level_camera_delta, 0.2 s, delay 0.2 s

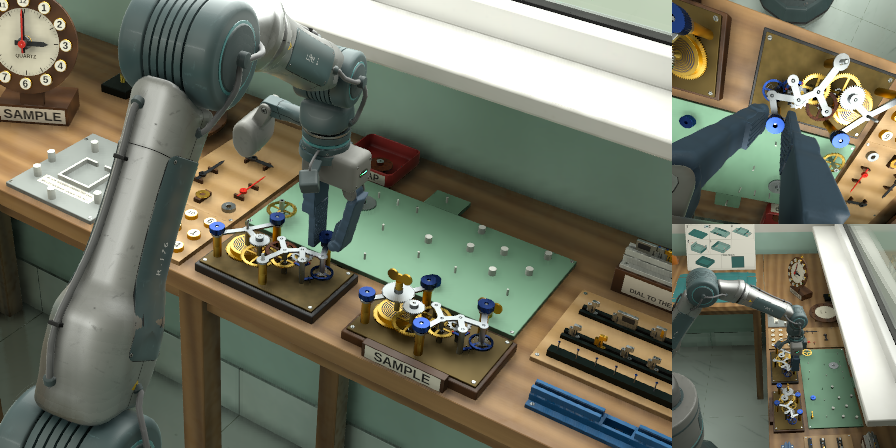R 23 885 1267, 0 100 0, -84 0 55, 20. Base. Camera 934, 3 56 83, 100 -5 0

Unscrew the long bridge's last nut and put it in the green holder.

R499488501500500500490 B500500500
